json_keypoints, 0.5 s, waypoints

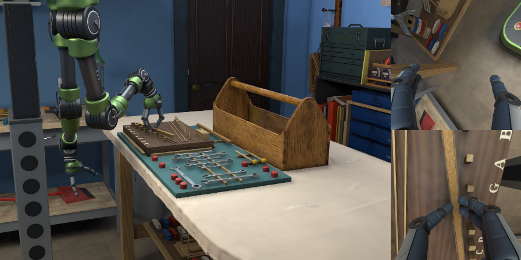R 433 108 1037, -5 -8 -100, -99 -15 6, 8, tips 0 -13 145, 12 12 146, -12 12 146. L 161 452 679, 54 2 -84, -74 -47 -49, 126, tips 0 75 145, 12 -74 147, -12 -74 147. Base. Camera -150 -1919 1528, 35 91 -23, 93 -36 0
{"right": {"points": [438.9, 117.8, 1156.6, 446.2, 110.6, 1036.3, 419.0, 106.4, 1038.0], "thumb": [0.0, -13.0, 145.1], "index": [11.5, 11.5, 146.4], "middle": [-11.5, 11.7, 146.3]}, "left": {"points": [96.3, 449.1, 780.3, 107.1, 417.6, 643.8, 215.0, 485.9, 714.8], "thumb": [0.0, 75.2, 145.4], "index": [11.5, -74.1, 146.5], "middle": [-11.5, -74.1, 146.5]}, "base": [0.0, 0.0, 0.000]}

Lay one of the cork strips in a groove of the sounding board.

{"right": {"points": [438.1, 116.2, 1167.4, 442.2, 109.5, 1047.2, 422.5, 106.4, 1048.4], "thumb": [0.0, 1.6, 138.8], "index": [11.5, -1.2, 140.7], "middle": [-11.5, 0.1, 141.7]}, "left": {"points": [96.8, 447.9, 780.9, 107.6, 416.6, 644.3, 215.5, 484.8, 715.4]}, "base": [-0.3, 0.1, 0.000]}
